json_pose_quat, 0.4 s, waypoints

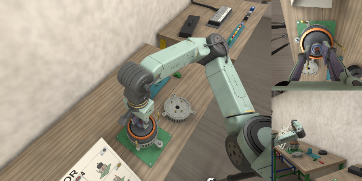R 529 198 176, 1 1 -100, 97 23 1, 32. Base. Camera 311 326 700, 53 -31 -79, -61 -79 -10
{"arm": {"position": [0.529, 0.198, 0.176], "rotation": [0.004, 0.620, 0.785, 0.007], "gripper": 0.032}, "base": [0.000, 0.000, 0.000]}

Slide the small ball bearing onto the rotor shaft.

{"arm": {"position": [0.529, 0.198, 0.156], "rotation": [0.002, 0.619, 0.785, 0.003], "gripper": 0.000}}
